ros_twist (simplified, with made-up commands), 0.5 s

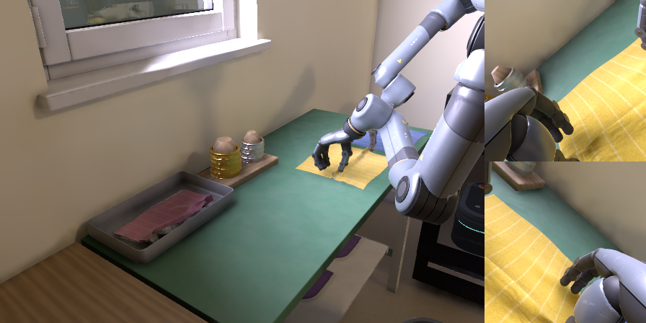R 476 -209 810, -2 -1 -100, 100 8 -2, 64, tips 16 6 124, 27 87 125, 6 88 125, -16 87 121. L 469 -16 813, 1 0 -100, -100 0 -1, 31, tips 16 -23 124, 26 -70 124, 6 -70 124, -15 -70 121. Base. Camera -11 978 1344, 58 -69 -43, -77 -63 -3

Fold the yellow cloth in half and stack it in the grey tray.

right_twist: {linear: {x: 0.000, y: 0.000, z: 0.000}, angular: {x: 0.00, y: 0.00, z: 0.00}}
right_gripper: {position: 0.065}
right_thumb: {thumb_x: 0.000, thumb_y: 0.000, thumb_z: 0.000}
right_index: {index_x: 0.000, index_y: 0.000, index_z: 0.000}
right_middle: {middle_x: 0.000, middle_y: 0.000, middle_z: 0.000}
right_ring: {ring_x: 0.000, ring_y: 0.000, ring_z: 0.000}
left_twist: {linear: {x: 0.000, y: 0.000, z: 0.001}, angular: {x: 0.00, y: 0.00, z: 0.00}}
left_gripper: {position: 0.033}
left_thumb: {thumb_x: -0.002, thumb_y: 0.015, thumb_z: 0.001}
left_index: {index_x: -0.002, index_y: 0.010, index_z: 0.000}
left_middle: {middle_x: 0.000, middle_y: 0.012, middle_z: 0.000}
left_ring: {ring_x: 0.000, ring_y: 0.000, ring_z: 0.000}
cmd_vel: {linear: {x: 0.000, y: 0.000}, angular: {z: -0.002}}
